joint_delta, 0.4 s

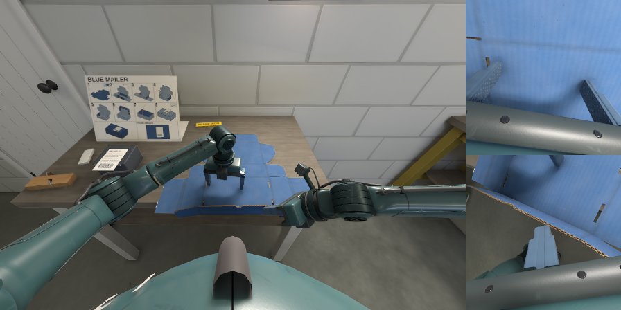R joints 87 63 -117 137 47 -31 58, 347 -102 917, 31 60 -74, 60 -72 -34, 0. L joints 56 11 -64 79 54 -99 49, 485 28 858, -1 -1 -100, -14 -99 1, 110. Torso joints 417. Base. Head 0 43. Camera 112 0 1351, 73 0 -68, 0 -100 0

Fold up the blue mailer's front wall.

R529549548499726491625539 L527500464522538506252500 B500500500 E500500
